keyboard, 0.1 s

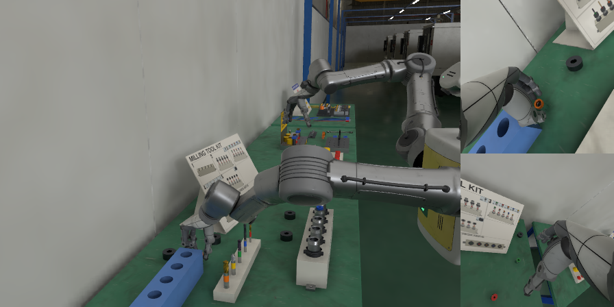R 260 297 1610, 0 100 0, -59 1 80, 104, tips 9 -10 133, 25 112 135, 7 113 135, -11 113 131. L -105 586 1091, 0 100 1, 76 0 -65, 35, tips 14 -25 134, 25 -77 135, 7 -76 135, -11 -43 71. Base. Camera 627, -1 25 97, 100 2 0

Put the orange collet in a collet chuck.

L> x12 thumb 0 -3 0 index 0 4 0 middle 0 3 0
